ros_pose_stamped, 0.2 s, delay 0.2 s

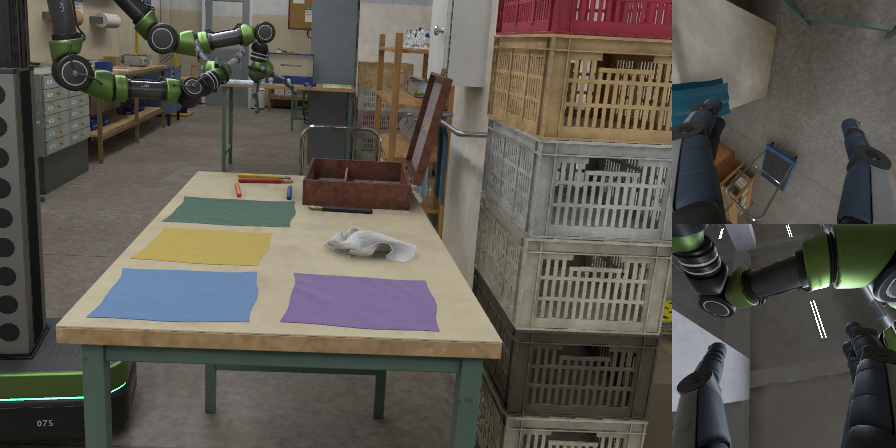R 530 69 1241, 8 79 61, -100 7 5, 126, tips 0 -75 146, 12 74 147, -12 74 147. L 728 221 1070, 48 0 -88, -88 0 -48, 126, tips 0 75 145, 12 -74 147, -12 -74 147. Base. Camera 512 -2389 1286, 17 96 -25, 99 -16 5
right_pose: {position: {x: 0.5305, y: 0.0691, z: 1.2412}, orientation: {x: -0.286, y: 0.340, z: 0.621, w: 0.646}}
right_gripper: {position: 0.1261}
right_thumb: {thumb_x: 0.0000, thumb_y: -0.0749, thumb_z: 0.1455}
right_index: {index_x: 0.0115, index_y: 0.0737, index_z: 0.1467}
right_middle: {middle_x: -0.0115, middle_y: 0.0737, middle_z: 0.1467}
left_pose: {position: {x: 0.7280, y: 0.2207, z: 1.0699}, orientation: {x: -0.685, y: 0.686, z: -0.174, w: 0.174}}
left_gripper: {position: 0.1261}
left_thumb: {thumb_x: 0.0000, thumb_y: 0.0752, thumb_z: 0.1454}
left_index: {index_x: 0.0115, index_y: -0.0741, index_z: 0.1465}
left_middle: {middle_x: -0.0115, middle_y: -0.0741, middle_z: 0.1465}
base: {forward: 0.0000, left: 0.0000, turn_left: 0.000}

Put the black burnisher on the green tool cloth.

right_pose: {position: {x: 0.5856, y: 0.0907, z: 1.1410}, orientation: {x: -0.203, y: 0.587, z: 0.512, w: 0.593}}
right_thumb: {thumb_x: 0.0000, thumb_y: -0.0748, thumb_z: 0.1456}
right_index: {index_x: 0.0115, index_y: 0.0736, index_z: 0.1468}
right_middle: {middle_x: -0.0115, middle_y: 0.0736, middle_z: 0.1468}
left_pose: {position: {x: 0.7271, y: 0.2211, z: 1.0697}, orientation: {x: -0.685, y: 0.686, z: -0.175, w: 0.175}}
